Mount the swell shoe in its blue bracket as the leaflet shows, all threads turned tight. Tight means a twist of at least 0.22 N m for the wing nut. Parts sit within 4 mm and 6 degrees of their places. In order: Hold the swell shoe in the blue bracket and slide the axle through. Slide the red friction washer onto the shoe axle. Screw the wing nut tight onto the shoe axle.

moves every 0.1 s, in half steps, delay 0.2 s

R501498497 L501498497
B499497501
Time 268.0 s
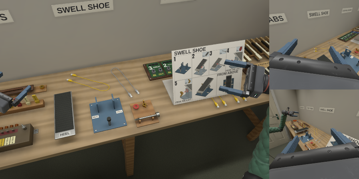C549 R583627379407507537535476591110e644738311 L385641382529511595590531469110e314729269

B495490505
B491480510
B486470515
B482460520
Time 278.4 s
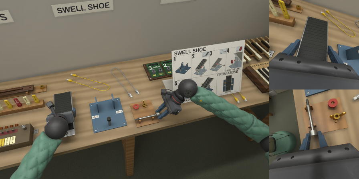C549 R533713388445582485473500596027e671714350 L414705388479562576596500526094e385696229

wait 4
R500488500 L504482498
R496476502503500501500 L506466499
R489458510508500503500 L513434500503500501500
R481448519516500505500 L525414501
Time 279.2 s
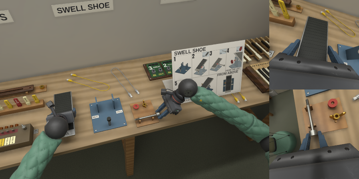C549 R533713389445582484473501596027e671714350 L414705388480562575596500526094e385696229

R473450525524500508500 L544406502507500501500
R466462531530500509500 L562418506510500502500e514490545
R463472537534500509500 L579442513511500503500e518496552
R459480542537500510500 L592460517512500505500e521502559
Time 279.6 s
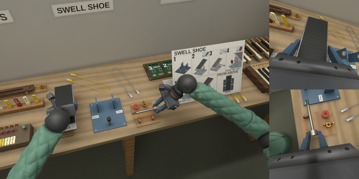C549 R528704393442582495474487596027e668710352 L420690389479560577596499527094e386692233

R459488542537500510500e474504507 L598480519513500504500e527516560
R459490542535500511500 L598488519513500502500e528520558
R461492543535500511500 L598494519513502502500
R461500543535500511500 L600498520512502505500
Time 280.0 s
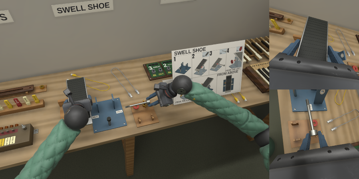C549 R520701402437577515475462589027e663709354 L438684393477553582596500527094e389692243

R461502547530502509500 L597500522511500503500
R463504546522500507500 L592500520511500503500
R474504536511500503500 L566498515508500503500e531520547
R482502523 L545496508505502502500e521510532
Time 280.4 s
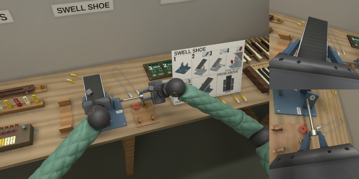C549 R511702412433567531478442579027e659710355 L457685398476546585596500527094e396696255

R492498511 L522492502e511506517
L510492497503500501500e507506510
Le505506506
hold
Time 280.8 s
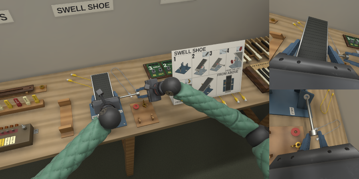C549 R507703416432566533478440577027e655711356 L465685400476544587596500526094e399698261

hold
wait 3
L503492496503500501500
hold
hold
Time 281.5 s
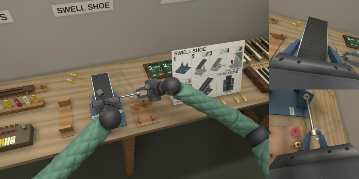C549 R507703416432566533479440577027e655711356 L465685400476543587596500527094e400698261

hold
R501496497501500502500 L502496499
L504500498
R500496496 L504508498
R498496496 L503514496499502503500
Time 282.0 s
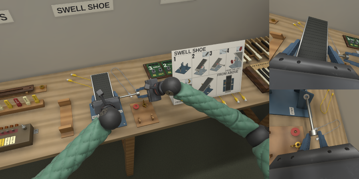C549 R507703416432566533479440577027e655711356 L465685400476543587596500527094e400698261

R495496496 L503518496
R495494496 L503520496500500500500
R497494495499500503500 L503520496
L501518497
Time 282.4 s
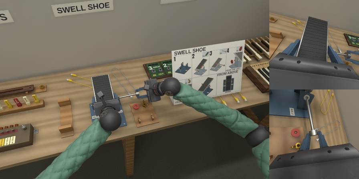C549 R507703416432566533479440577027e654711356 L465689400476543587597501526094e399700260

L501510497
L504504498
hold
hold
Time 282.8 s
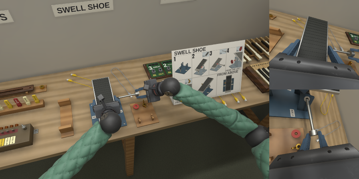C549 R506703416432565533479440577027e654711356 L465694400476544587596501526094e400703259

R502496499
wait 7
R501496497
R498496496500502500500 L503494496501500502500
R496496497
R495494496500500500500 L501492497
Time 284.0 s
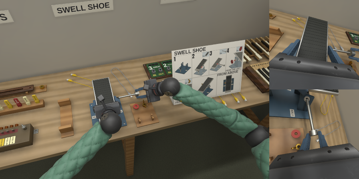C549 R506703416432565533479440577027e654711356 L465695400476544587596501526094e400703259

R493494495
R491494496
R491496496
R493496495 L504492498503500501500
